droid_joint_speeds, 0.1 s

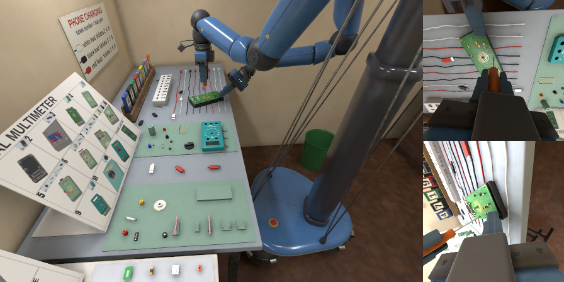R joints -7 -19 100 25 -36 56, 450 -114 31, 68 34 -66, -59 -29 -75, 0. L joints -31 25 80 0 -104 -137, 512 -49 130, 1 -1 -100, -19 98 -1, 23. Torso joints 757. Base. Camera 153 751 509, 30 -70 -65, -93 -36 -4

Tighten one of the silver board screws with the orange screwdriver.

[-0.01, 0.00, 0.00, -0.02, 0.00, 0.02, 1.00, -0.02, 0.04, 0.13, -0.06, -0.18, 0.20, 1.00, 0.000, 0.000, 0.000, 0.00]
